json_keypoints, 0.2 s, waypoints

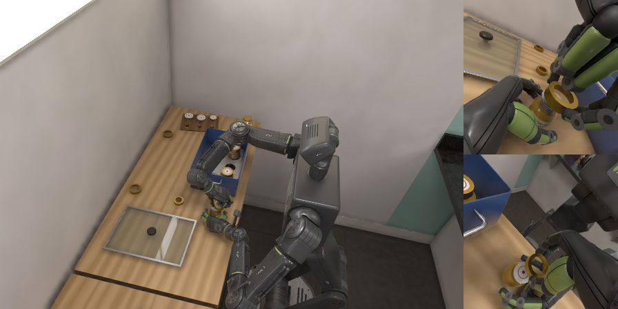R 380 -32 107, 0 0 -100, -96 -29 0, 39, tips 15 20 124, 24 75 125, 6 74 125, -10 43 56, -22 42 51. L 395 -39 34, 19 -88 -44, -98 -21 0, 71, tips 15 -4 125, 24 -90 126, 7 -90 126, -10 -40 66, -22 -39 59. Base. Camera 223 968 1348, 9 -73 -68, -97 -21 9
{"right": {"points": [380.0, -31.7, 226.7, 408.3, -23.7, 106.7, 351.5, -40.7, 106.8], "thumb": [14.8, 20.2, 124.2], "index": [23.9, 74.7, 125.3], "middle": [6.1, 74.4, 125.1], "ring": [-10.3, 43.0, 55.9], "little": [-21.9, 41.6, 51.0]}, "left": {"points": [373.0, 66.5, 86.1, 351.0, -48.6, 33.7, 440.0, -29.5, 33.4], "thumb": [15.3, -3.5, 125.0], "index": [23.5, -89.7, 125.9], "middle": [6.6, -89.5, 125.6], "ring": [-9.7, -40.2, 66.2], "little": [-21.7, -39.3, 59.5]}, "base": [0.0, 0.0, 0.000]}

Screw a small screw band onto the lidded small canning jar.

{"right": {"points": [379.9, -31.7, 226.7, 401.1, -25.9, 106.7, 358.7, -38.6, 106.8], "thumb": [16.5, 50.2, 115.2], "index": [21.9, 58.2, 121.4], "middle": [5.9, 58.7, 120.1], "ring": [-10.7, 42.8, 55.4], "little": [-21.2, 40.7, 51.7]}, "left": {"points": [373.0, 66.5, 86.0, 360.1, -46.7, 33.7, 431.0, -31.4, 33.4], "thumb": [15.3, -12.5, 125.0], "index": [23.5, -79.7, 125.9], "middle": [6.6, -77.5, 125.6], "ring": [-9.7, -40.2, 66.3], "little": [-21.4, -39.0, 60.2]}, "base": [-0.1, 0.1, 0.000]}
